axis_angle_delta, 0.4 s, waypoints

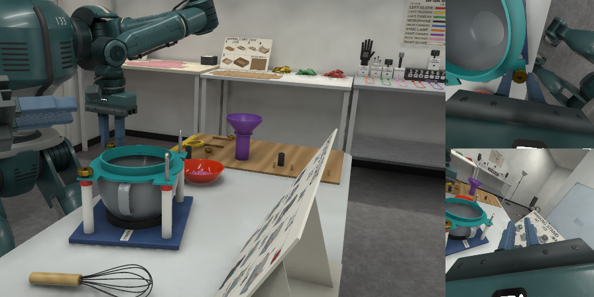R 568 -218 307, 24 97 -1, 69 -16 71, 20. L 318 52 152, 0 0 -100, -96 -28 0, 29. Base. Camera 1096 -540 439, -58 76 -29, 79 62 4

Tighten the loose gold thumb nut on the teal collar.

right position: 0.0 0.0 0.0
left position: -0.1 0.1 0.0; rotation: 0.01 0.00 1.00 38.0; gripper: 4.0
base: 0.0 0.0 0.0
